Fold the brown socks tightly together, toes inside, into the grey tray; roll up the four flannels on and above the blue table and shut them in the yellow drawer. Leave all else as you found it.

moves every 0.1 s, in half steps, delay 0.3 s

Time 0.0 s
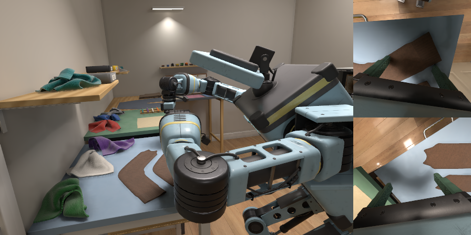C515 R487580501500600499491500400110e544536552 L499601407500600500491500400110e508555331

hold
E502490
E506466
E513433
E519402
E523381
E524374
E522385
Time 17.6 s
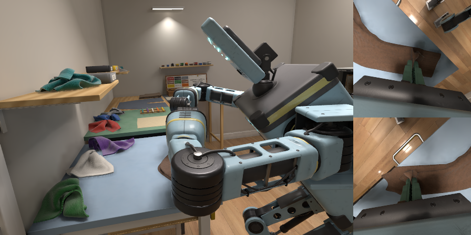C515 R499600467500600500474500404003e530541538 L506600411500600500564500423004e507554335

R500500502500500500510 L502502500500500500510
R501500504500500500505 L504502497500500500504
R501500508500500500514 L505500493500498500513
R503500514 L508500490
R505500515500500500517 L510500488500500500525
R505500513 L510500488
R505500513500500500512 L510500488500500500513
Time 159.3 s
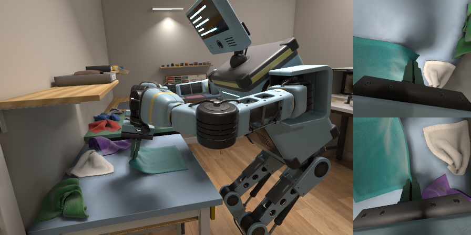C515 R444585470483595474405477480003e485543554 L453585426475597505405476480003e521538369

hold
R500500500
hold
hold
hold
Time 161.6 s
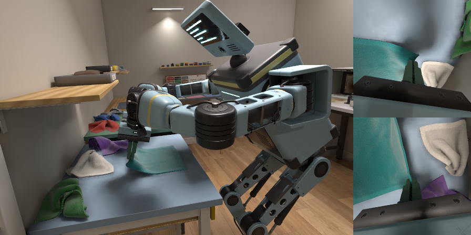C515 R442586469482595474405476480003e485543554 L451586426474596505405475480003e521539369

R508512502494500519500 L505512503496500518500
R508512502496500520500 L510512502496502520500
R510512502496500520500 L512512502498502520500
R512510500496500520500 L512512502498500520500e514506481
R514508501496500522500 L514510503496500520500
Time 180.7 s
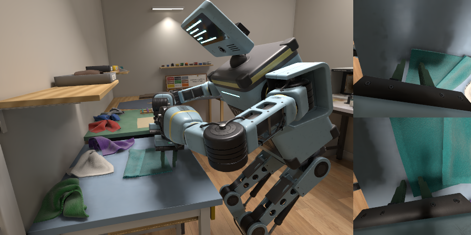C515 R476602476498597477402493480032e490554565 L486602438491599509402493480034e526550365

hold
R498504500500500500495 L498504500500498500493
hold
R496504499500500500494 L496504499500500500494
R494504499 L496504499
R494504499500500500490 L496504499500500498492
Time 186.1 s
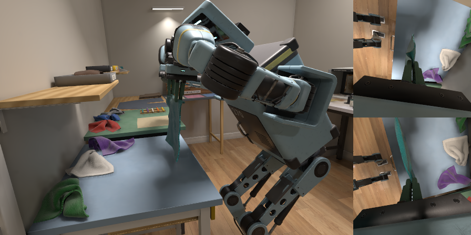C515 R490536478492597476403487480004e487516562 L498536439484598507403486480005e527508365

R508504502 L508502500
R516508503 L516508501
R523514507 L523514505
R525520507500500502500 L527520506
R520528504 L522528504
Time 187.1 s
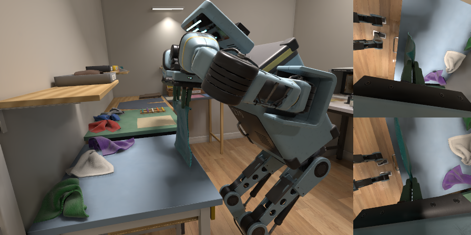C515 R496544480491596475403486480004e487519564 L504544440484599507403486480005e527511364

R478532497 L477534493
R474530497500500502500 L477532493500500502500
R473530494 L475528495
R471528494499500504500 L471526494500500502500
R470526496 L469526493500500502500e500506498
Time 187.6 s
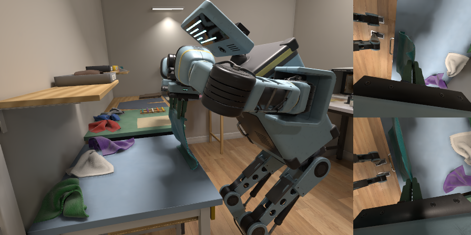C515 R490554478491596475403486480004e487527565 L499555439484598507403486480005e527518363

R470524496 L469524492e500506500
R469522493502500502500e500504502 L469522492499500504500
R467522493e499504496 L469524493
R468522495499500504500 L469524492
R470526496 L471526494498500502500
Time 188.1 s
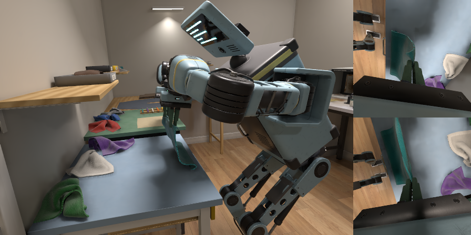C515 R483561477490596475403484480004e487531565 L491561438483598507403485480005e526521362

R468524495499500504500 L469524493497500504500
R469524493 L469526492499500504500
R469524493499500504500 L469524492499500504500
R469524493499502506500 L469524492499498504500
R466524495 L469524493499500504500
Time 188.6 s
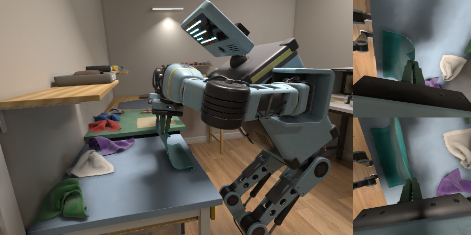C515 R474568475487596474404482479004e487534564 L483568436481598506404482480005e525525363

R466524495501500504500 L469524492499500504500
R468524495501500504500 L469524492499500506500
R469522493499500504500 L469524492
R468522495499500506500 L469524492497500504500
R468524495499500506500 L469524493497500505500
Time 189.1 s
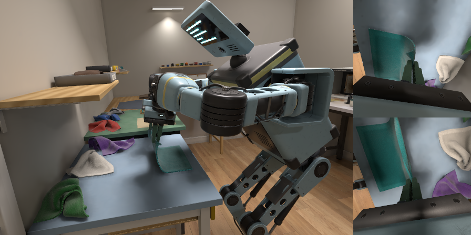C515 R466574473484595474404478480004e486538563 L474574434477597506404479480005e524529364

R466524495498500508500 L469526493498500508500
R466524495498500510500 L467526491498498508500
R467524493498500510500 L467524491498498510500
R466524495500500510500 L467524491498500510500
R468526495500500512500 L469526492498500512500
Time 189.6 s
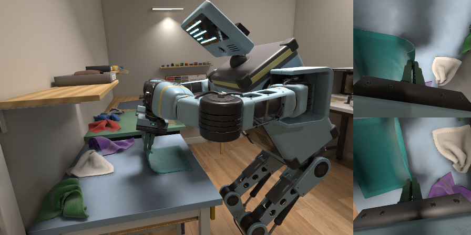C515 R457581472479594472406473480004e486541561 L466582433473596505405474481005e523533365

R470526496498502512500 L471526492498500512500e500508502
R474524497497502514500 L477526493495500513500
R478522497496500518500 L481524494494498517500
R484520499496500518500 L487522495496498518500
R488518500496500518500 L489516496496500518500
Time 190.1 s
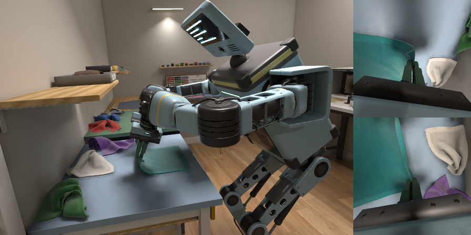C515 R449588470470591471409464481004e486545560 L457588431463593503408464481005e523536366

R492516500498500520500 L491514496496500518500
R494512501496502520500 L495514497496500518500
R496510501496502518500 L498512498496498520500
R500510502496500518500e506506511 L502510498496498520500
R504508503496500520500 L506508499496500518500
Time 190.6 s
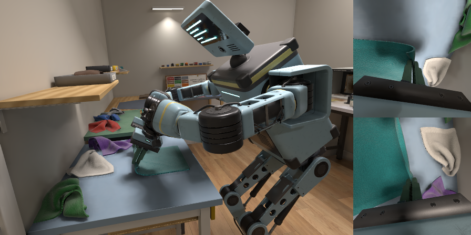C515 R445593469456584468416449482004e488549562 L454594430449586500415450483005e524540365

R507506504496502520500 L510508500496500518500
R511508504498502518500 L512510500494500517500
R513510505498500518500 L514510501496498518500e505510495
R513510505497500516500 L514510501497498514500
R511508504498502512500 L512508500498500510500
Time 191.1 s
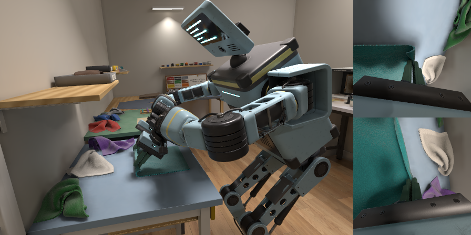C515 R447596469442573465427434484004e490553565 L455597430434575497426434485005e526545363

R507502504499502506500 L508504500499500506500
hold
hold
R498500502
R500500502 L502500498
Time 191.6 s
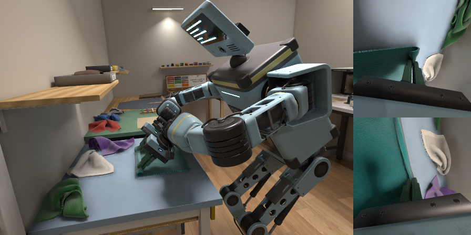C515 R450598470436568464432428486004e492557567 L458598431428569496432428486005e527547363

R506502501 L506502501500498500500
R510502500500500500510 L509502504500498500504
R508500502500500500505 L507500504
R504498501500500500505 L504498501500498500510
R502496498 L502494500
R504492499 L504492503
R514488501 L513488505
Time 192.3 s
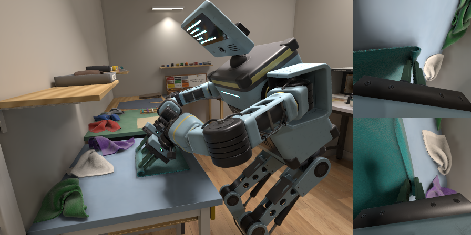C515 R451599470436568464432428485009e492557567 L459599431428569496432428486008e527547363

R522482504500502498505 L523484505500500498505
R521478506502502492500 L522480504502500492500
R516478503502500488500 L516478503502500488500
R508480502504500480500 L508476502504500480500
R502478498506500473504 L502478500505500475505
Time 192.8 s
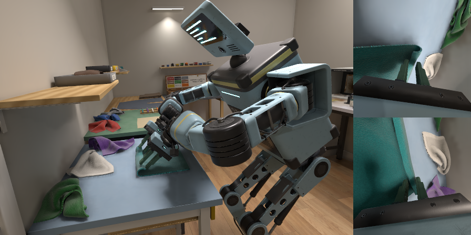C515 R454596471436568464432428486020e492556568 L462596432429570495431429485020e527546363

R496476497506500471500e484462487 L496476501506500471500
R497476495506500471503 L493478503506500471500
R495480497506500471500 L493480503506500471500
R495488497506500471500 L494488501506500471504
R493496496504500472500 L492494500506500471500e489484514
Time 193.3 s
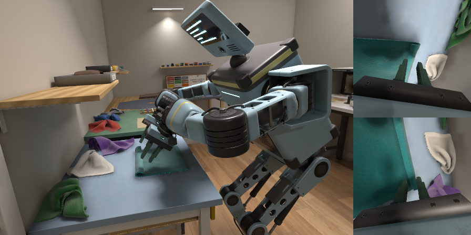C515 R456590471451581467419444483024e489549566 L464590433444582498419444482025e526540363

R493500496506500473500 L492500500506500473500
R493502496506500471500 L490502500506500473500
R491502496506500471503 L488504500506500471500
R487504495506500473500 L488504500506500471500
R485506495506500471500 L486506499506500471503
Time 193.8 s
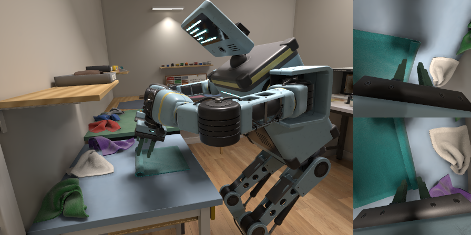C515 R454587470475593472407469481027e486544560 L462587433468595503407469480029e522536367

R483506494506500471500 L482506496506500473500
R483506494506500473500 L482508496506500473500
R480508496506500473500 L480510498506500473500
R480510496506500473503 L480510498508500473500
R485510495504500478500 L482510496504500478500
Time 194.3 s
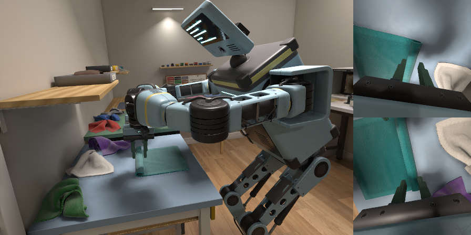C515 R450588468504597478402500480030e483543547 L458588432498600510402500479032e516537377

R489508496503500484500 L488508498503500484500
L494504499502500492500
hold
L500500500
R498500500
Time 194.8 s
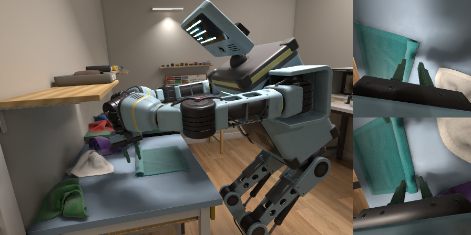C515 R446591467524595482404520480033e483543536 L454590432517597514404520480032e512538388

hold
hold
hold
R502504498500500498500 L502504500
R505510497500500498497 L504510503500500500497
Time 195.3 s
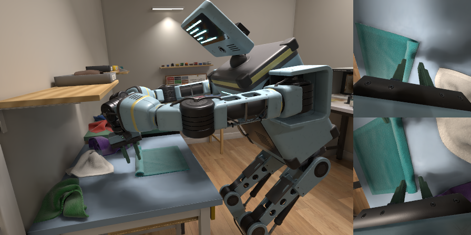C515 R446591467524595482404520480033e483543536 L453591432518597514404521480032e512538389

R507516495 L504516503
R509520496 L505520505
R509524498500502500500 L505522503
R505524497 L504524503
R502524498 L502524500e500504498
R502524500 L502524500
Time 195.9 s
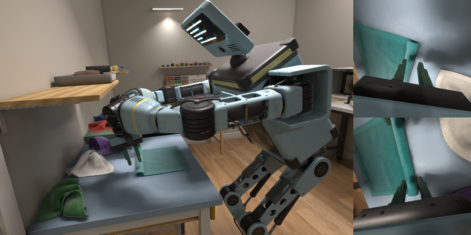C515 R447594466525595482404521480030e483544536 L454594433518597514404521480029e512540388

R502520500 L502518500
R502512500 L502512500
L500506500
R500502500
hold
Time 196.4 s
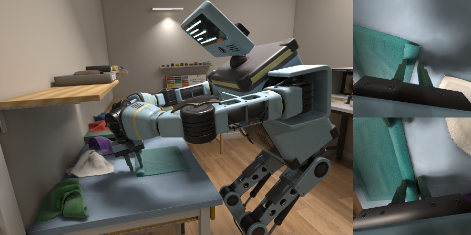C515 R448600466524595482404521481030e484548536 L455600433518597514404521480029e513542388

R500500500
hold
R500502500 L500502500
L500504500
R500504500 L500504500
R502504498 L502504500
R502506498
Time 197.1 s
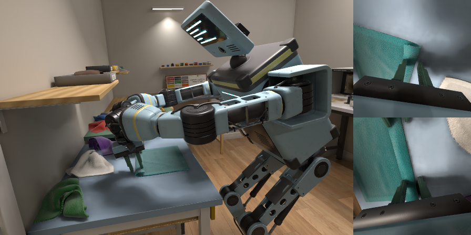C515 R448601466524595482404521481030e484548536 L455601433518597514404521480029e513543388

hold
hold
R502504498500500498493 L502504500500500500494
hold
R504504501500500498491 L504504501500500498493
R506502501 L506502501
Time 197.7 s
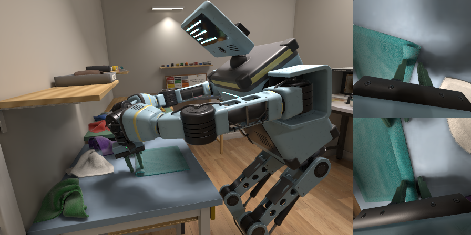C515 R448601466524595482404520481030e484548536 L455601433518597514404520479029e513543388

R504502501500500500491 L506502501500500500491
R504502501500500500491 L504502501500500500491
R504502501500500500497 L502504498500500500497
R504504501 L502504498
R504504501 L504504499
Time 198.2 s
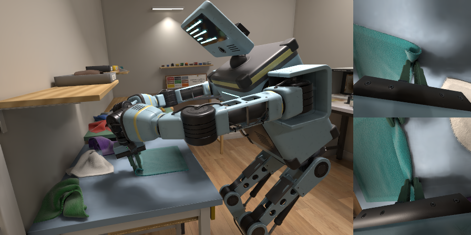C515 R449601466525595482404521481009e484549536 L456601434518597514404521480009e513543387

R504504501 L504504499
R504504501 L504502499
R502504500500500500490
hold
hold
